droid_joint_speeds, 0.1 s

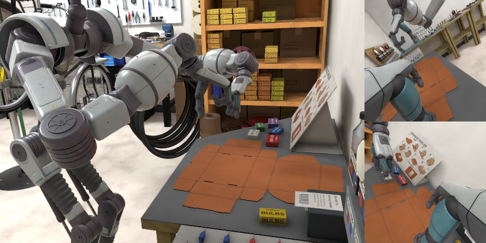R joints 86 39 -58 122 52 -84 39, 652 -24 223, 0 0 -100, 85 52 0, 49, tips 22 9 153, 22 103 153, 9 55 93. L joints 65 59 -42 99 111 -72 -65, 646 263 117, 0 -23 -97, -3 97 -23, 43, tips 21 -10 153, 24 -92 136, 9 -54 93. Torso joints 459. Base. Camera 993 -1142 591, -36 87 -32, 93 37 -6

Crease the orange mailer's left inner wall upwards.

[-0.12, 0.06, -0.07, -0.15, 0.22, 0.39, -0.75, 0.61, 0.000, 0.000, 0.000, 0.001, 0.000, 0.012, 0.000, 0.000, 0.000, -0.02, -0.02, -0.01, -0.02, -0.02, 0.01, -0.03, 0.72, 0.020, -0.041, -0.073, 0.008, 0.024, -0.002, 0.000, 0.000, 0.000, 0.000, 0.000, 0.000, 0.00]
